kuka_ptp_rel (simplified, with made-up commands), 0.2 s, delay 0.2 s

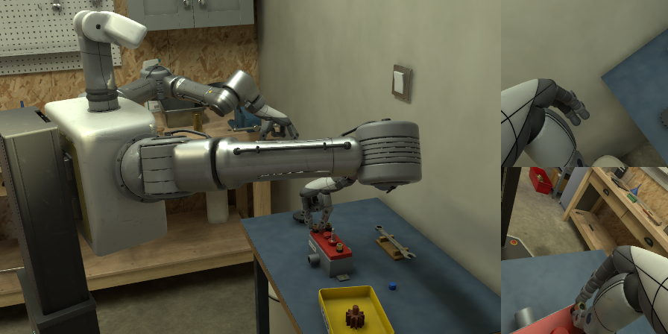R joints 83 68 -101 102 -44 51 94, 500 -171 84, -1 -1 -100, -34 94 -1, 1, tips 17 38 134, 20 61 136, 7 49 67, -11 47 60. L joints 73 62 -68 130 54 -74 71, 603 128 182, 0 0 -100, -95 31 0, 69, tips 12 -8 134, 25 -93 136, 7 -93 135, -11 -43 71. Torso joints 707. Base. Camera -232 -1016 692, 50 78 -37, 83 -55 -4

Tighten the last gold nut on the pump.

R: PTP_REL {A1 -1.00, A2 -0.87, A3 1.55, A4 -1.60, A5 1.63, A6 3.81, A7 -5.56}
R: GRIP(1.2)
R: SET_thumb({thumb_x -2.0, thumb_y -9.4, thumb_z 2.5})
R: SET_index({index_x -0.9, index_y 10.2, index_z 2.8})
L: PTP_REL {A1 0.06, A2 -0.03, A3 0.01, A4 -0.07, A5 0.09, A6 -0.01, A7 -0.04}
L: GRIP(68.9)
